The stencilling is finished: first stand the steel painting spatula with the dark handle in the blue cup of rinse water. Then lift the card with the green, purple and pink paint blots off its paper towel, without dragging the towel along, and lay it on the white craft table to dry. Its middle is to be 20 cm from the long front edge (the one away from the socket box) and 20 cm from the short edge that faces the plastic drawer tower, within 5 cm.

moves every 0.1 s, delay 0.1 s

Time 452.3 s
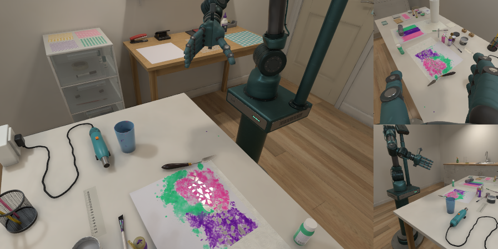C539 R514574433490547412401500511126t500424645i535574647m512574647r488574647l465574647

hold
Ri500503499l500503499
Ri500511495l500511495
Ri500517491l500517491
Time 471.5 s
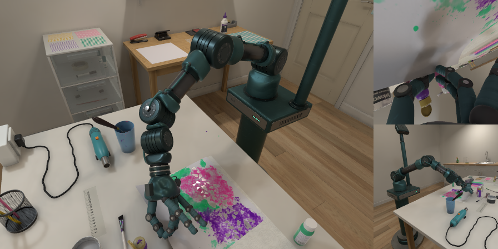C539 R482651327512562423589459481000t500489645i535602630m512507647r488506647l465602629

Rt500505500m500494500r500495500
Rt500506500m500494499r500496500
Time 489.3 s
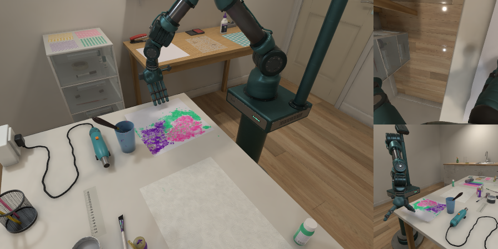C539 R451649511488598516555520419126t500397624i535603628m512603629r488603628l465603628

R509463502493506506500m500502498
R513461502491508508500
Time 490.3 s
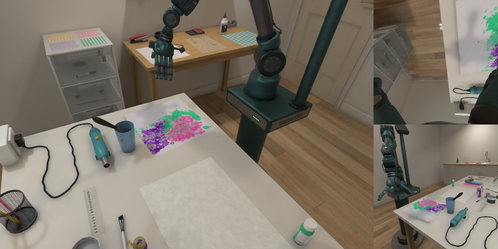C539 R461621512469595498534509406126t500397624i535603628m512602629r488603629l465603628

hold
hold
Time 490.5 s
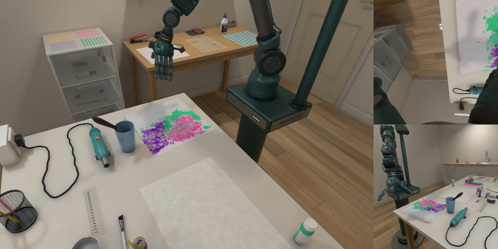C539 R461622512469595498534509406126t500397624i535603628m512602629r488603629l465603628

hold
hold
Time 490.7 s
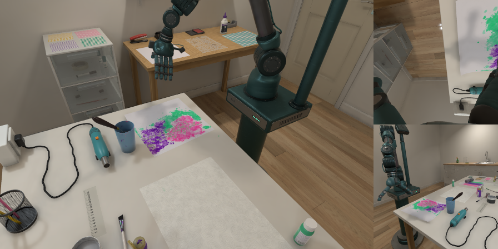C539 R461622512469595498534509407126t500397624i535603628m512602629r488603629l465603628

hold
hold
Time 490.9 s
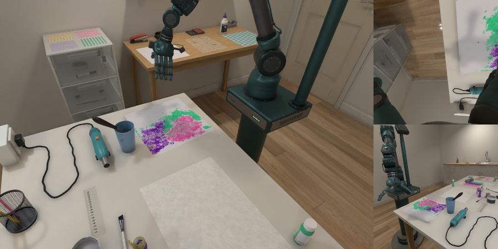C539 R461622512469595498534509407126t500397624i535603628m512602629r488603629l465603628

hold
hold
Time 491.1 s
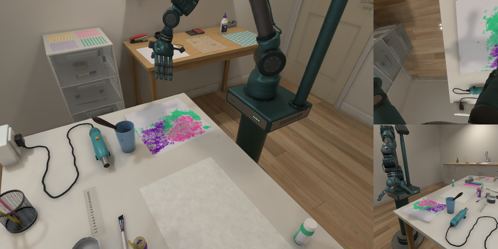C539 R461622512469595498534509407126t500397624i535603628m512602629r488603629l465603628

hold
hold
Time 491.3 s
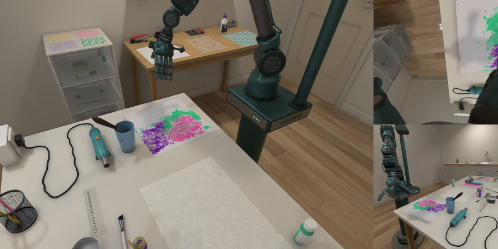C539 R461622512469595498534509407126t500397624i535603628m512602629r488603629l465603628

hold
hold
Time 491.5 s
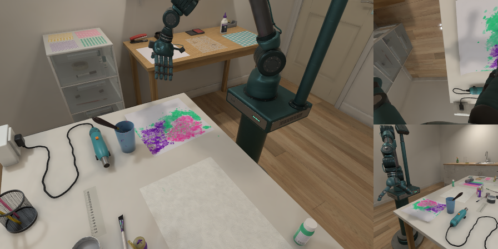C539 R461622512469595498534509407126t500397624i535603628m512602629r488603629l465603628

hold
hold
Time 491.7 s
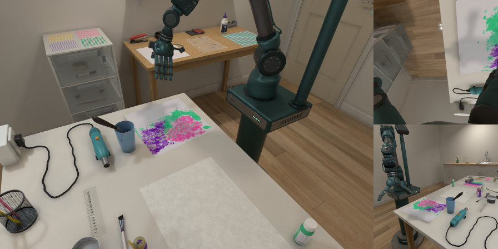C539 R461622512469595498534509407126t500397624i535603628m512602629r488603629l465603628

done
